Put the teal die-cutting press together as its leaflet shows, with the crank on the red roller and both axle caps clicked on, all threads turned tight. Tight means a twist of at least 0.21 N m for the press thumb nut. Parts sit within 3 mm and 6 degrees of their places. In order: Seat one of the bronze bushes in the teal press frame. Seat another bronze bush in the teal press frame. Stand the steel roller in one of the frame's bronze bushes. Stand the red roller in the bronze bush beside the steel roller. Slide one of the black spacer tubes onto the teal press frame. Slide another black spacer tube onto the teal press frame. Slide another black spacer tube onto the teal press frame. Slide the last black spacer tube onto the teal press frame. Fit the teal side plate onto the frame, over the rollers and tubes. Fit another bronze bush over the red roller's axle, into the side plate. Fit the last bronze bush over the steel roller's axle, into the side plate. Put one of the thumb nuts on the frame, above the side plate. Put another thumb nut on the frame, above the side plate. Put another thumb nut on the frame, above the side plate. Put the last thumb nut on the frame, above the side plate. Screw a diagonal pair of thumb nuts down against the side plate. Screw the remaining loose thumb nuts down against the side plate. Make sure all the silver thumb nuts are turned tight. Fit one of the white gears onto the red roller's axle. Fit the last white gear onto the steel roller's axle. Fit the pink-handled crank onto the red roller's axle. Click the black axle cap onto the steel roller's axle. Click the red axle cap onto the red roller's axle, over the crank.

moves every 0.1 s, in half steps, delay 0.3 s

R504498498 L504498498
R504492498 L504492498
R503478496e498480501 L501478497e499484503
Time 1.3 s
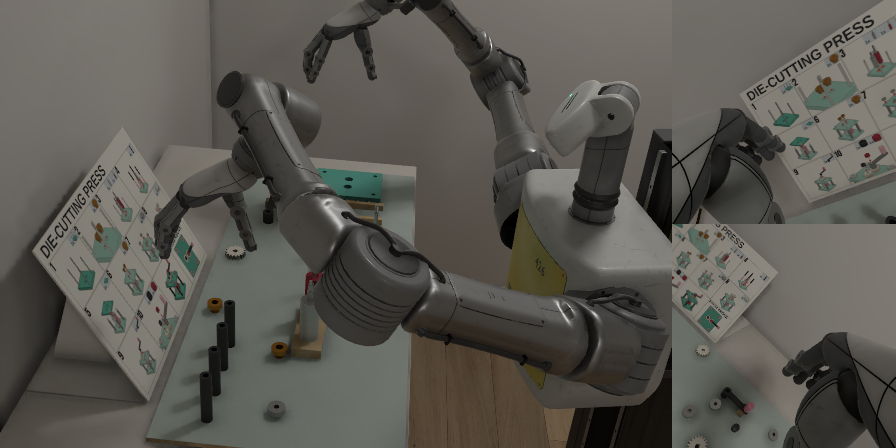C531 R515665664500600500401500488103t509490633i525612635m507613635r489613631e599674690 L466679528500600500599500512104t509510633i525388635m506387635r489387631e521641449

R501462497e498462501 L501462497e499466503
R504450498e497454499 L504452498e499456503
R504450498e497454499 L504452498e499458503
R504458498e500458500 L504458498e497462504
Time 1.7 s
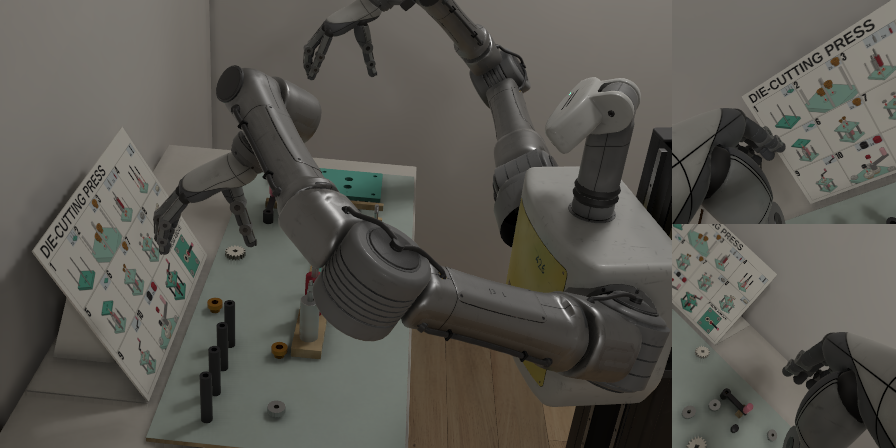C531 R514661663500600500401500488103t509490633i525612635m507613635r489613631e599670690 L466674528500600500599500512104t509510633i525388635m506387635r489387631e521637449

R501474497e504468500 L502474499e496472502
hold
hold
hold
